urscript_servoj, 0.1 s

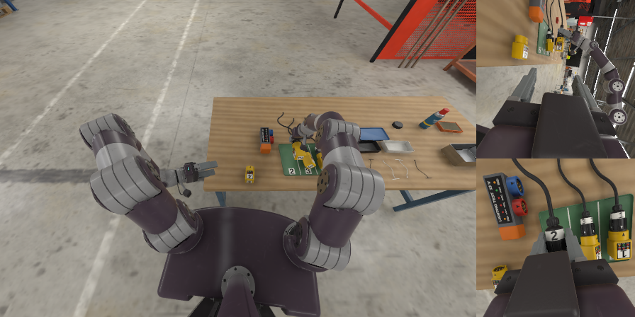R joints 9 36 52 46 12 28 -26, 604 -254 983, 34 4 -94, 13 -99 0, 39. L joints 43 24 57 106 -103 -75 76, 330 154 1064, 46 -86 -23, 0 -26 97, 72. Torso joints 832. Camera 11 8 1692, 52 5 -85, 10 -99 0
servoj([0.1593, 0.6245, 0.9073, 0.7969, 0.2055, 0.4859, -0.4524]) # right
rq_move(150) # right
servoj([0.7552, 0.4275, 0.9869, 1.8568, -1.8032, -1.3067, 1.3185]) # left
rq_move(59) # left
set_torso([0.832])

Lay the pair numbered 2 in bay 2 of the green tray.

servoj([0.1591, 0.6657, 0.9069, 0.7784, 0.2141, 0.4652, -0.4618]) # right
rq_move(177) # right
